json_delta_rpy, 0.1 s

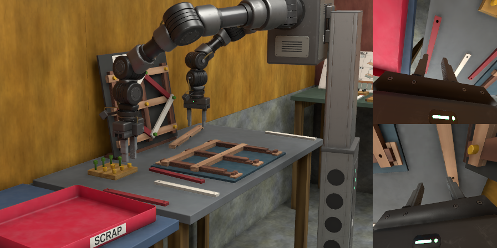R 545 -238 876, 0 0 -100, 100 -3 0, 57. L 481 560 932, 0 0 -100, -15 -99 0, 34. Base. Camera -352 2195 1432, 35 -91 -21, -93 -36 0

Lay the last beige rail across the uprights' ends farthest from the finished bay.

{"right": {"position": {"x": 11.2, "y": -16.9, "z": -0.6}, "rotation": {"roll": 0.0, "pitch": 0.0, "yaw": 1.1}}}
